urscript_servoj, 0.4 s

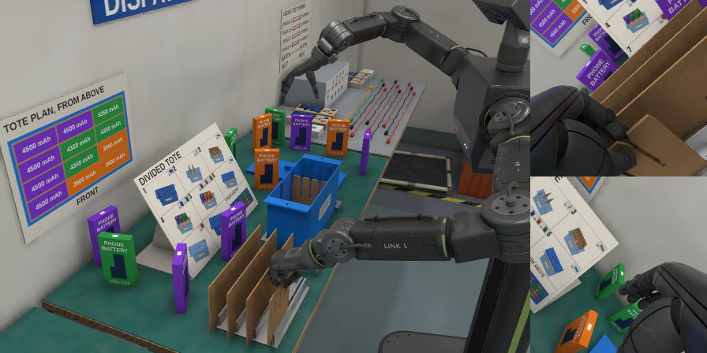R joints 118 51 -109 107 76 -67 60, 561 -199 364, 0 0 -100, 100 0 0, 81, tips 13 -10 103, 18 89 104, 3 90 105, -11 90 102, -24 88 86. L joints 52 78 -72 95 76 -25 6, 537 405 139, 15 -4 -99, -96 25 -16, 0, tips 13 -33 103, 20 -43 104, 6 -43 105, -8 -34 51, -17 -32 46. Torso joints 789. Base. Camera 462 1233 839, 12 -87 -47, -99 -15 2
servoj([2.0631, 0.8850, -1.9031, 1.8709, 1.3289, -1.1708, 1.0518]) # right
rq_move(0) # right
set_thumb([0.013, -0.010, 0.103]) # right
set_index([0.018, 0.089, 0.104]) # right
set_middle([0.003, 0.090, 0.105]) # right
set_ring([-0.011, 0.090, 0.102]) # right
set_little([-0.024, 0.088, 0.086]) # right
servoj([0.9051, 1.3559, -1.2607, 1.6565, 1.3217, -0.4403, 0.1057]) # left
rq_move(255) # left
set_thumb([0.013, -0.033, 0.103]) # left
set_index([0.020, -0.043, 0.104]) # left
set_middle([0.006, -0.043, 0.105]) # left
set_ring([-0.008, -0.034, 0.051]) # left
set_little([-0.017, -0.032, 0.046]) # left
set_torso([0.789])
set_base([0.000, 0.000, 0.0000])

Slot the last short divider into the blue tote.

servoj([1.0180, 1.4080, -1.1677, 1.7446, 1.4811, -0.6495, -0.0219]) # left
set_thumb([0.017, -0.060, 0.089]) # left
set_index([0.017, -0.031, 0.098]) # left
set_middle([0.003, -0.028, 0.096]) # left
set_ring([-0.008, -0.034, 0.052]) # left
set_base([0.000, 0.000, 0.0005])
